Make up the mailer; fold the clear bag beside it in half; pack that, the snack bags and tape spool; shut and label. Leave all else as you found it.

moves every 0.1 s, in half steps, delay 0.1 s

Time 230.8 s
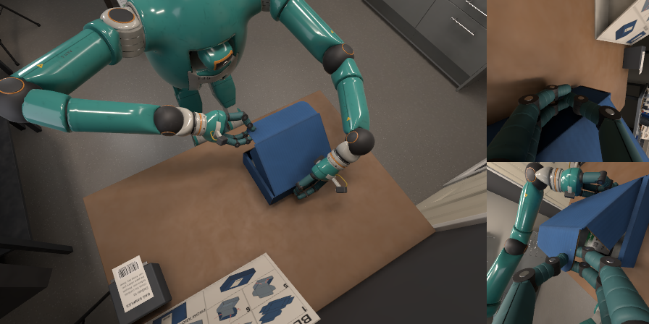C566 R505657341587547515470575441000t500492644i512511648m488505644e383608331 L546687305444574462429434476000t500501641i512497645m488498645e575647402

R500510500477498492500e483552495 Lt500488493i500511494m500511494e501500498
R498512493474502491500 Lt500495496i500505497m500506497
R500512494469502485500 Lt500501500i500501500m500501500
R502512494465502482500 Lt500506502i500496502m500496502
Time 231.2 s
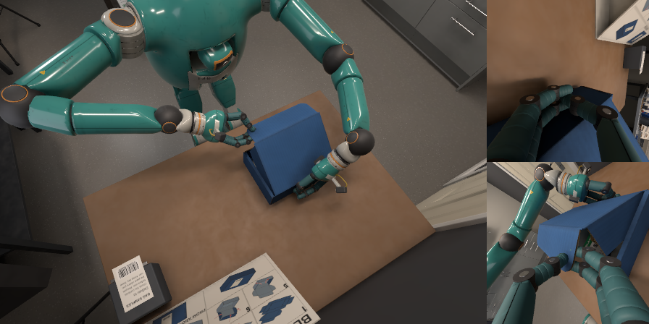C566 R505659342590542509476567430000t500492644i512511647m488505645e381615331 L546688305444574462429434476000t500498640i512499644m488499644e575647402

R499514496465502484500t500527483i500468480 Lt500507503i500495502m500495502
R500514494463502484500 Li500496502m500496502
R504512493464500482500e488590513
R504512493465502482500e489594518
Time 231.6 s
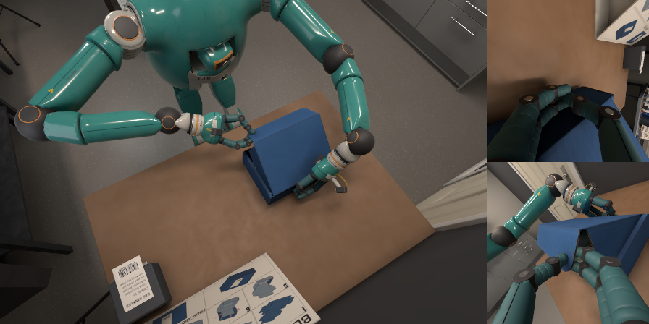C566 R505662341595531499483551416000t500492644i512511647m488505645e377633332 L546687305444574462429434476000t500502640i512496645m488496646e575647402

R502512492469502485500e490582520
R501508496479502492500e494548515 Lt500494497i500505497m500505497
R501502498 Lt500481490i500515492m500516492
Rt500527484i500468479 Lt500472481i500524486m500524485
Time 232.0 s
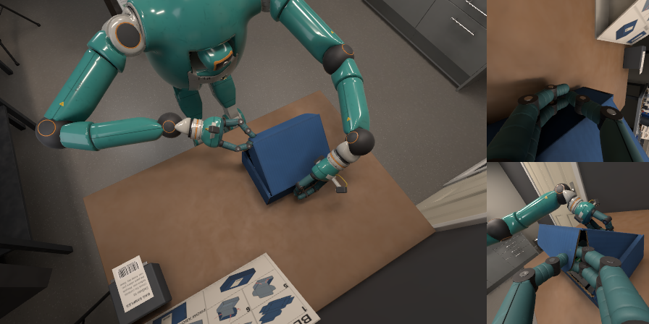C566 R506664339598521494487534407000t500492644i512511647m488505645e375648335 L546687305444574462429434476000t500505642i512494646m488495647e575647402

Lt500477485i500520489m500520488
Lt500486491i500513493m500513493
Rt500526485i500470482m500481489 Lt500493495i500507496m500508496
R500498500507500504500t500513494i500484492m500490496 Lt500498498i500503499m500503499
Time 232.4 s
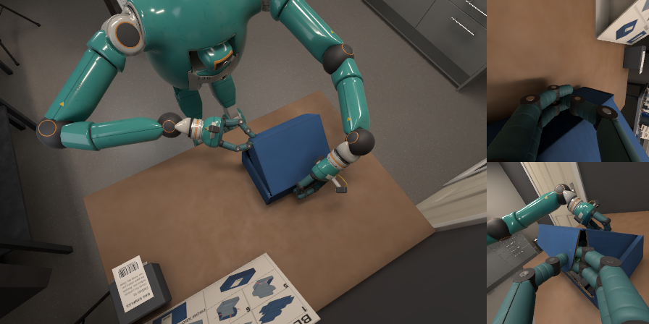C566 R506664339598521494487534407000t500492644i512511647m488505645e375648335 L546687305444574462429434476000t500498640i512499644m488499644e575647402

R499494502520500512500t500499500i500501500m500500501e505474491 Lt500504501i500498501m500498501
R499490502529502516500t500498500i500502500m500502500 Lt500507503i500495503m500495503
R499488504533500517500t500497500i500502500m500503500e508450486 Lm500496502
R499490504533500517500t500497500i500502499m500504499e510442486
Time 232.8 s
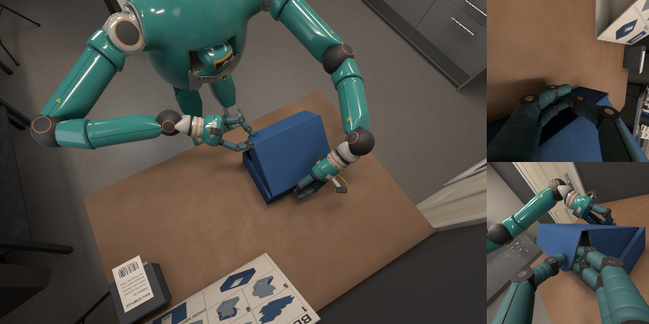C566 R506662340595530498483548414003t500490644i512514648m488506645e376643334 L546687305444574462429434476000t500501640i512496646m488496646e575647402

R499492502533500517500t500491501i500508499m500510501
R499492502535500518500t500479501i500516499m500519501 Li500499500
R499492502534500520500t500468500i500521500m500526502 Lt500488494i500510495m500510495
R499490502533500517500t500460497i500525500m500529501 L500500500t500476485i500520488m500520488
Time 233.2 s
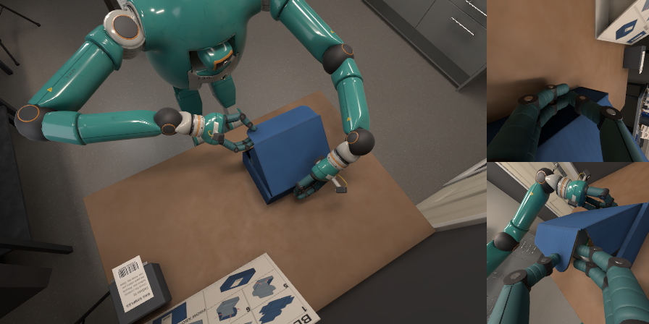C566 R505661341591541507476566429029t500475645i512524647m488519646e378630331 L546687305444574462429434476000t500505642i512494647m488494647e575646402

R499490502533500517500t500473498i500521499m500524500 Lt500473480i500523485m500524485
R499490502535500518500t500491500 Lt500482488i500516491m500517491
R498488501535500518500t500503501i500509499 Lt500490493i500510495m500511495
R496484501535500518500t500506502 Lt500496497i500505498m500505498
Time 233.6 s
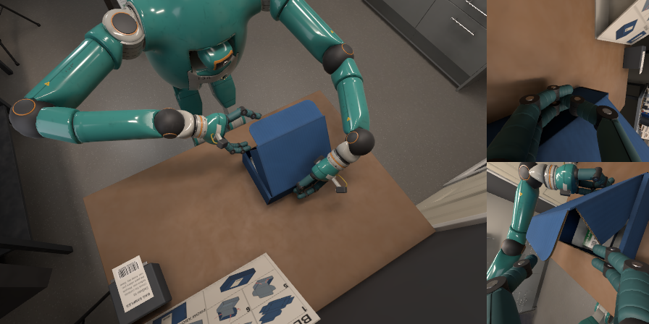C566 R505659341585549518466578448083t500446644i512546646m488546647e380623330 L546688305444574462429434476000t500497639i512499644m488499644e575646402

R494482498535498518500i500501500 Lt500502501i500500501m500501501
R481476493525498513500m500501500 Lt500507503i500495503m500496503
R462470486513500506500 Lt500507503i500495502m500495502
R457470482497496503500 Li500495502
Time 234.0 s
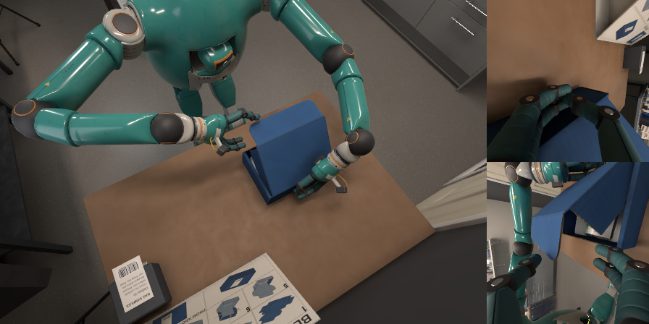C566 R501654340580553530458583465080t500451646i512549646m488547646e382624329 L546688305444574462429434476000t500501640i512497646m488497646e575647402

R467476483482490505500i500499500 Lm500496501
R481482485473484507500 Li500498501m500498501
R491490487469482508500 Lt500495498i500505498m500505498
R497494489469482508500 Lt500482490i500516491m500516491
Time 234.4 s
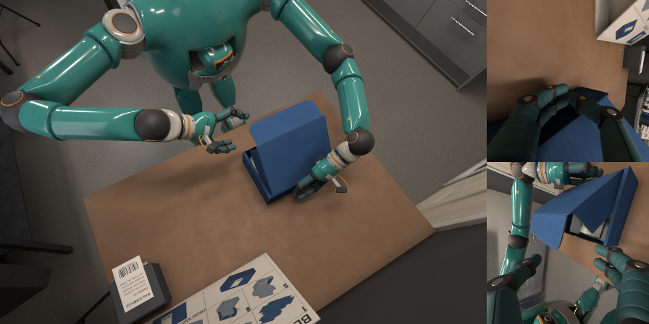C566 R495649337575560528458576450080t500451646i512548646m488548646e377620332 L546687305444574462429434476000t500506642i512493647m488494647e575646402

R500496492469482508500 Lt500472481i500525485m500525485
R500496492467482508500 Lt500477485i500520488m500520488
R501496490467482508500 Lt500486491i500513493m500513493
R500496492467484508500 Lt500493496i500507497m500508497
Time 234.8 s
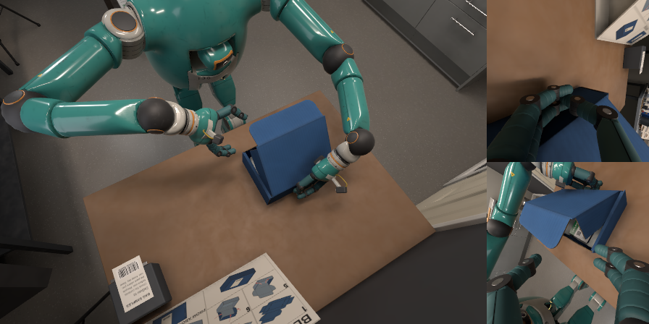C566 R494648334567571522462558428080t500451646i512548646m488548646e381617330 L546688305444574462429434476000t500497639i512499644m488499644e575647402

R500496492467484508500 Lt500498499i500502499m500503499
R500496492467482508500 Lt500504501i500498501m500499501
R500496492469482508500 Lt500508503i500495502m500496502
R502496492469482508500 Li500496502m500496502
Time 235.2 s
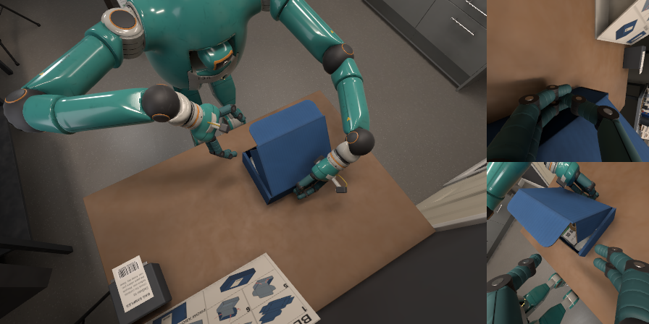C566 R494648332560579512470536411080t500451646i512548646m488548646e385615329 L546687305444574462429434476000t500500640i512497645m488497646e575646402

R502496492467482508500 Li500496502
R502496494467482508500e519482497
R501496496469482508500
R504496495469482508500 Lt500488494i500511495m500510495
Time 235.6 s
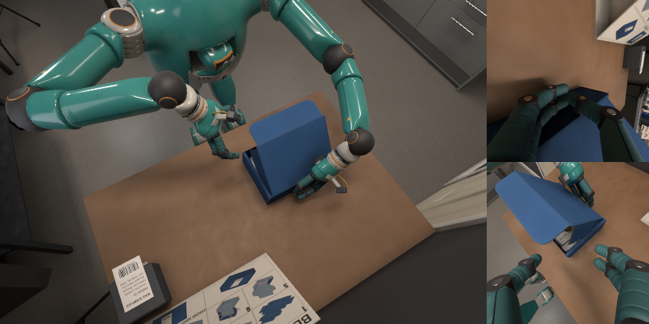C566 R494647330554584500482511402080t500451646i512548646m488548646e389612328 L546688305444574462429434476000t500506642i512493647m488494647e575647402

R506496493468482510500 Lt500476485i500521488m500520488
R509496496470480511500 Lt500473481i500524485m500524485
R511496499470480512500 Lt500482488i500516491m500517490
R522494504473480515500 Lt500490494i500509495m500510495
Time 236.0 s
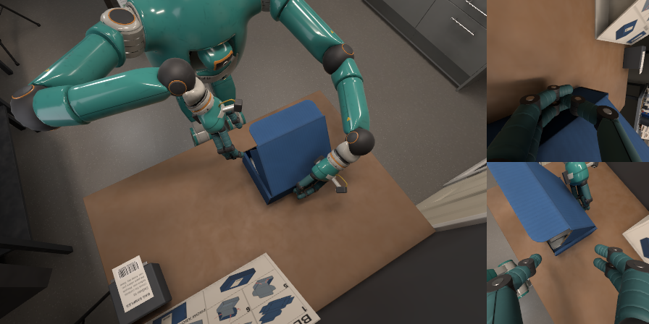C566 R496646329549586487497487401080t500451646i512548646m488548646e394609327 L546687305444574462429434476000t500497639i512499644m488500644e575647402

R539492510478480519500 Lt500496497i500504498m500505498
R554490517483480524500 Lt500501500i500500501m500500501
R564488524486480529500e614468500 Lt500507503i500495503m500496503
R569486527488480530500e621464512 Lt500507503i500495502m500495502
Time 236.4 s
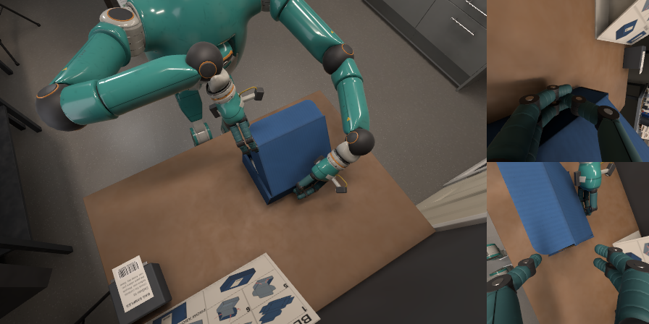C566 R505644331536591480515473405080t500451646i512548646m488548646e409606325 L546688305444574462429434476000t500500639i512497645m488498645e575647402

R574486526488480530500e620462524 Li500496502e499496502
R572490526490480530500e617462536 Lm500497501
R572490526490482530500
R553490519490488520500t500502500 Lt500488494i500510495m500511495
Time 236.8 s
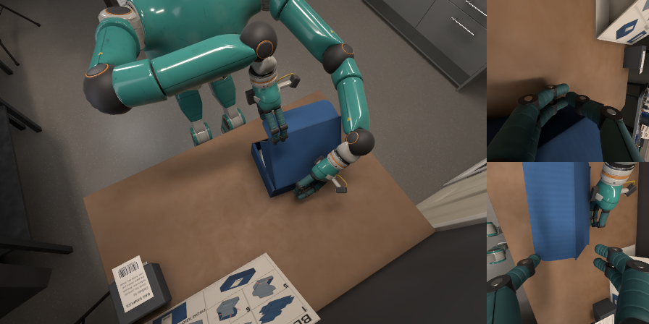C566 R520641337517596478536473411081t500450646i512548646m488548646e436598329 L546688305444574462429434476000t500505642i512493647m488494647e574646402

R523494508494494509500 Lt500476485i500520488m500521488
Rt500501500 Lt500473481i500524485m500524485
R499502498501500498500t500502500 Lt500483489i500516491m500517491
Lt500490494i500510495m500510495
